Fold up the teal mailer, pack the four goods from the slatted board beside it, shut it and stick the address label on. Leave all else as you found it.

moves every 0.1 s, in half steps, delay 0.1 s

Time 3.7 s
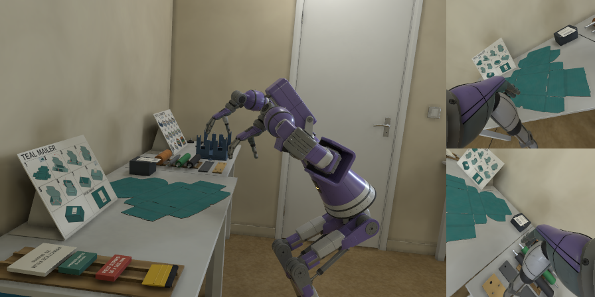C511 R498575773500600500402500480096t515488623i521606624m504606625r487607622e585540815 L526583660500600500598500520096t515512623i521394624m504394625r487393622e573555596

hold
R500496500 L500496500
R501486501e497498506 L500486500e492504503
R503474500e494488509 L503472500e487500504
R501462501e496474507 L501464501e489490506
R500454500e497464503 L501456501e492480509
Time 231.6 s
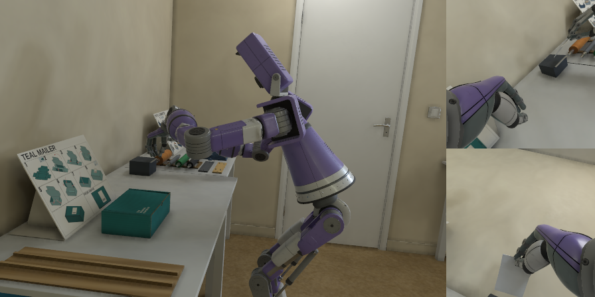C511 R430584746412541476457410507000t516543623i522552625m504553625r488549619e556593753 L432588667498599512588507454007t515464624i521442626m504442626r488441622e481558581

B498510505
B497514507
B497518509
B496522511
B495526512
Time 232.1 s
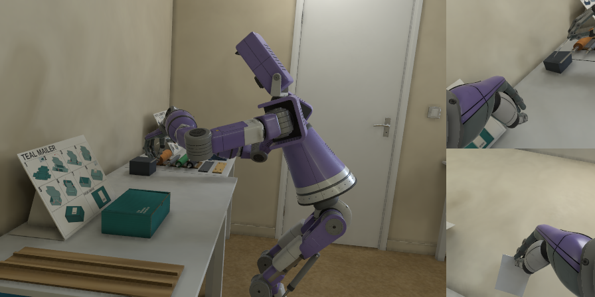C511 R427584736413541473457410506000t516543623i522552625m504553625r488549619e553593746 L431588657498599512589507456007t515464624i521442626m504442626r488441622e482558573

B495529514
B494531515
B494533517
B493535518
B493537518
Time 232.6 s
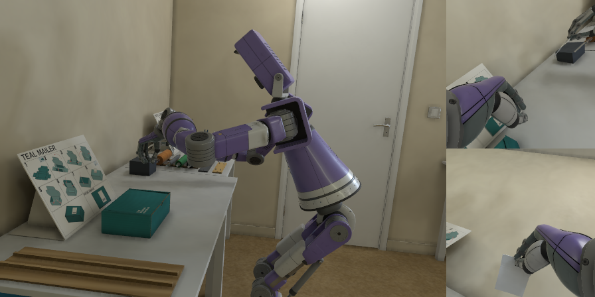C511 R421584711414541469456410503000t516543623i522552625m504553625r488549619e546593729 L429588632497599512592507461007t515464624i521442626m504442626r488441622e485558552

R500500500 B493539519
B493539519
B492539519
B492539519
B493538519
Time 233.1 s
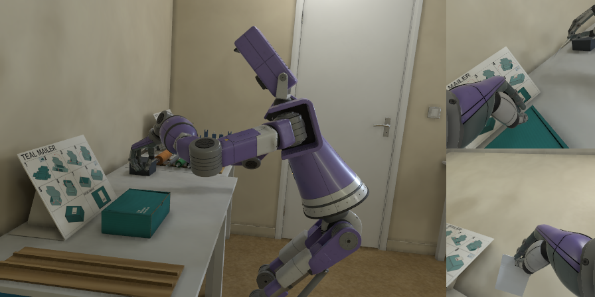C511 R416584678417541463456410500000t516543623i522552625m504553625r488549619e539593706 L429588601497599512594507467007t515464624i521442626m504442626r488441622e490558525

B493537519
Ri497481490m501491495 B493536518
B494534517
B494531515
Rt502521491 B495529514
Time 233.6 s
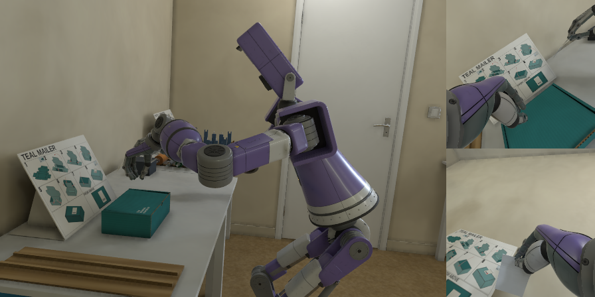C511 R413584648419541457456410497000t515543623i521552625m505553625r488549619e534593683 L432588571496599512596507474007t515464624i521442626m504442626r488441622e497558499

B495525512
B496522511
B497518509
B498514507
B498510505
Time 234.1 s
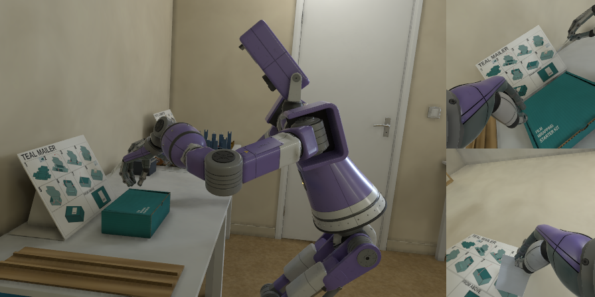C511 R412584629421541454456410495000t515543623i521552625m505553625r488549619e532593668 L434588553495599512597507477007t515464624i521442626m504442626r488441622e503558483

B499506503
hold
hold
hold
hold
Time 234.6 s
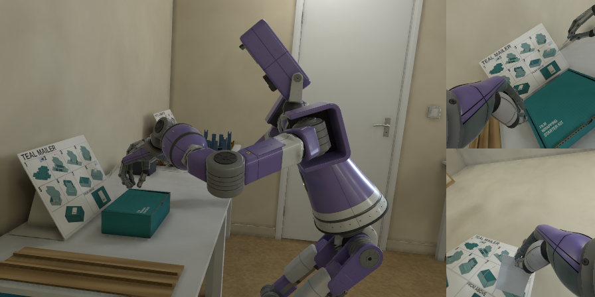C511 R412584626421541453456410495000t515543623i521552625m505553625r488549619e531593664 L434588550495599511597507478007t515464624i521442626m504442626r488441622e504558479

hold
R521504462500506500500 L483506503500502500500
R543506424500514503500 L465512508500504500500
R557508404500516503500t502523489i498479489 L456516510500506500500
R554506410500516503500t503527486i498477487m500490494 L458514509500506500500
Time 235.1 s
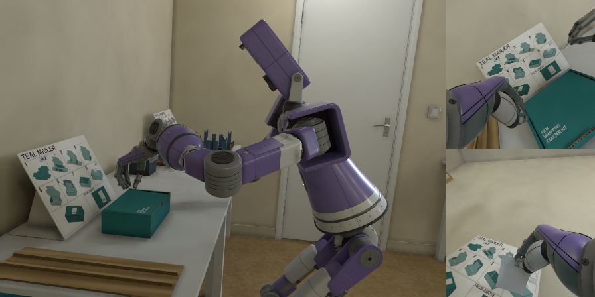C511 R417585616418540459457410498000t515543623i521552625m505553625r488549619e535598661 L429590551496599511597507476007t515464624i521442626m504442626r488441622e503558481

R554508410500516503500t504530483i498475486m500488493r500499500 L461514512500506500500
R554508407500516503500t504529484i498476486m500489493 L461516515501506501500
R553508409500516503500t502521490i499480489m501491495r500500501e540544408 L463516515501506501500
R551510413499514501500t502520491i499480490e545538399 L465516516
R540522430499512501500e551532396 L471516522499504501500
